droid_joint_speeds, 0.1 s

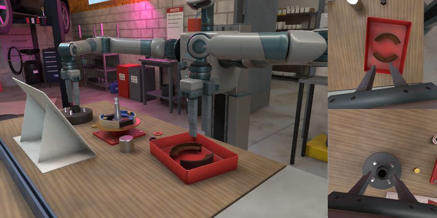R joints 98 55 -98 95 -86 88 -144, 623 -381 102, 0 0 -100, -7 100 0, 75. L joints 108 70 -102 120 -83 91 -35, 490 399 137, 0 0 -100, -99 -10 0, 47. Torso joints 643. Camera 1043 963 437, -57 -77 -28, -80 60 -2

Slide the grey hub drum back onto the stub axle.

[-0.02, -0.01, -0.14, 0.00, -0.02, -0.15, 0.00, 0.41, 0.00, 0.00, 0.00, 0.00, 0.00, 0.00, 0.00, 0.63, 0.000]
